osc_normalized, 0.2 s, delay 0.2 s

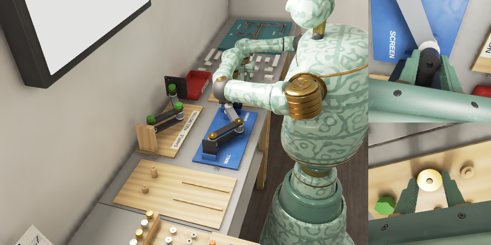R 453 -447 20, 0 0 -100, -100 -6 0, 39. L 427 -128 108, 6 7 -100, 100 5 6, 32. Base. Camera -27 1202 1018, 38 -71 -59, -91 -41 -8

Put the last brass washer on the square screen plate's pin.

[0.000, 0.000, 0.000, 0.000, 0.000, 0.000, 0.47, 0.000, 0.005, -0.045, -0.041, 0.035, -0.003, 0.61, 0.000, 0.000, 0.000]
